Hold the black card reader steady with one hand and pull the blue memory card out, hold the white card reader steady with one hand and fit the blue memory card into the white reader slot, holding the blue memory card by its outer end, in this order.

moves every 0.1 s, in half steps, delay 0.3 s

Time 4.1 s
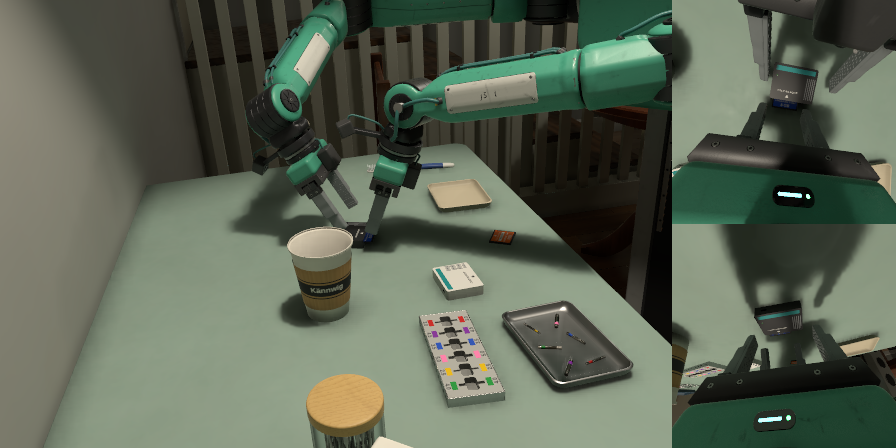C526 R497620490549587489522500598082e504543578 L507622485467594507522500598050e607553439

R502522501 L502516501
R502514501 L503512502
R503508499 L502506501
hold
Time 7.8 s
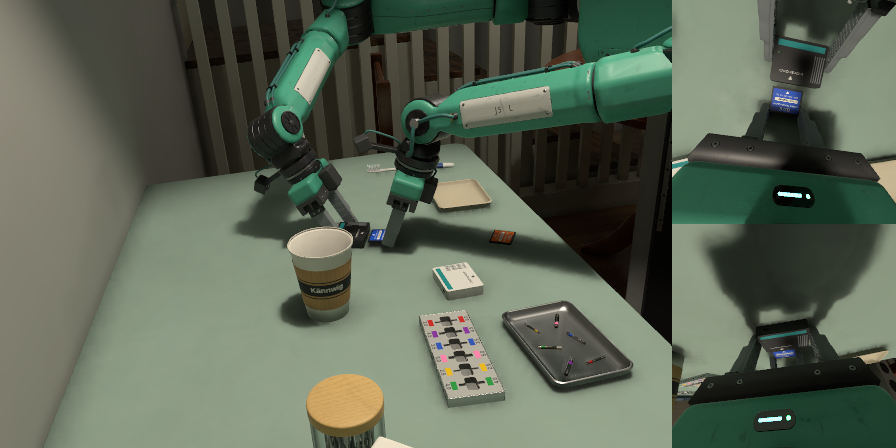C526 R497628489549586489522500598070e504547575 L513628484467594508522500598042e610554434

hold
hold
hold
R503500499500500500512 L504484500500498500500e500488500
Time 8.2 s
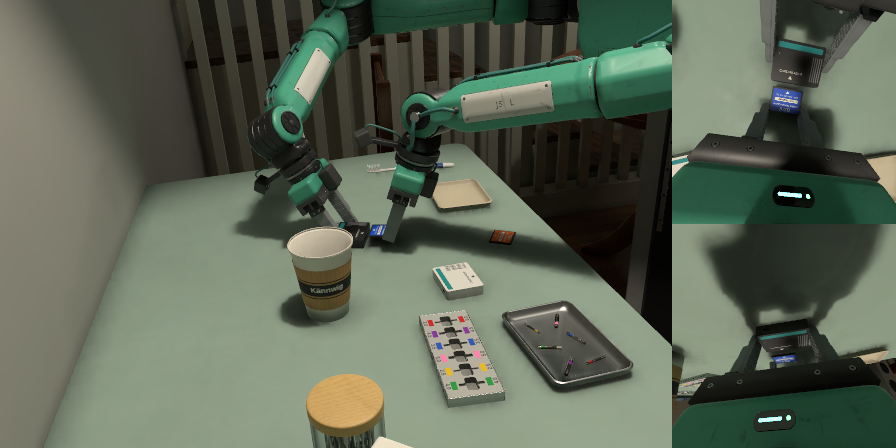C526 R497628489549586489522500598070e504547575 L513626484467594508522500598042e610553433

R503498499 L509468496500496500500e500474496
L526456481499488502500e513468475
R503492499 L547458465500480500500e531470453
R504484500e499496497 L568470445500476500500e544472438
R507472497 L579484431500478500500e556476426
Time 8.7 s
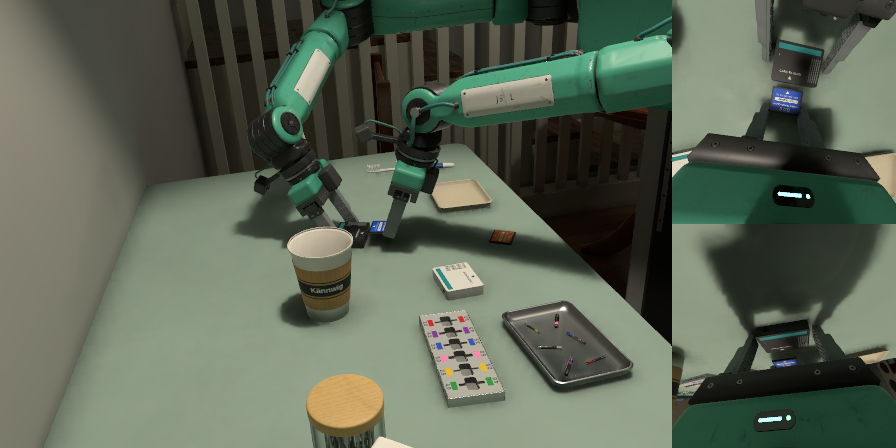C526 R496628489549586489522500598082e504547575 L514622483467594507520500598042e612548431

R514456488499506502500 L584494422500482500500
R527448474499512502500 L588504420500484500500
R545452452500514500500 L583508424501486498500
R560464436500514500518e500498481 L578508428500486500500e569490444
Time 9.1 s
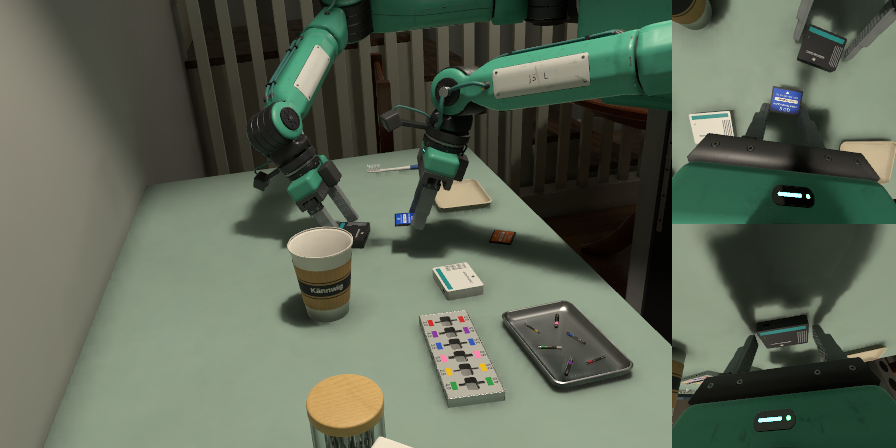C526 R497624488549586489522500598082e504544576 L528617471465594501504500600042e623543416

R569480425500512500500e499490451 L570512435500486500500e560488455
R570490423500510500500 L559512445500488500500
R571494421500508500500 L550512456501490498500
R570498423500508500500 L540512465498490499500
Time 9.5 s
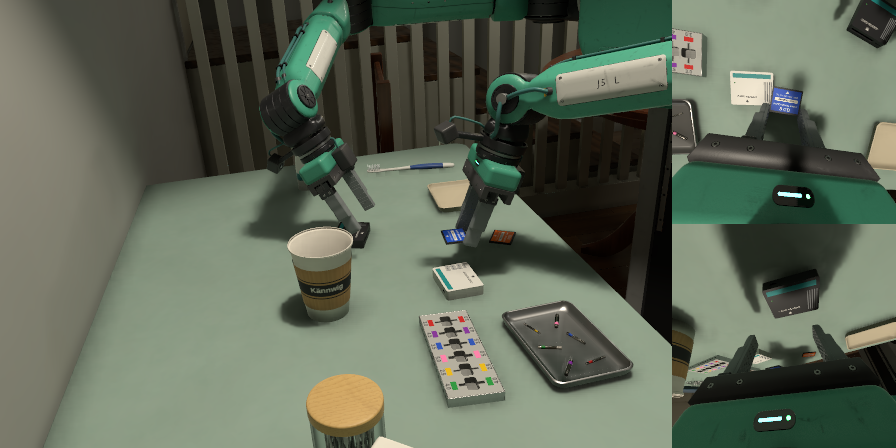C526 R507616478547587484532500595099e504541572 L544619456465594498494500600042e638541403

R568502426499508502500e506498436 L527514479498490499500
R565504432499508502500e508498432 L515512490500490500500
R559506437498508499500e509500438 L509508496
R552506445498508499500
